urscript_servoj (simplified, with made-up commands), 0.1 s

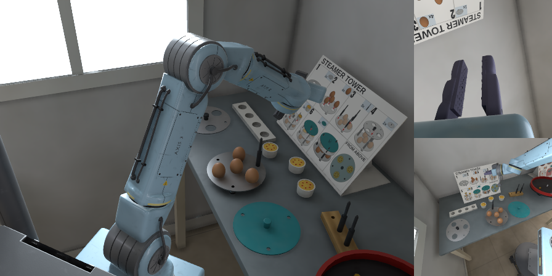R joints 11 22 -17 105 -51 -39 70, 671 -186 306, 95 3 -32, 1 99 12, 19. Torso joints 515. Base. Camera -368 -338 862, 73 31 -60, 41 -91 2
servoj([0.1945, 0.3908, -0.2948, 1.8256, -0.8872, -0.6832, 1.2247])
rq_move(188)
set_torso([0.515])
set_base([0.000, 0.000, 0.0000])

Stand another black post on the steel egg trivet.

servoj([0.2332, 0.3600, -0.2574, 1.8604, -0.8152, -0.4841, 1.1332])
set_base([0.000, 0.000, -0.0004])
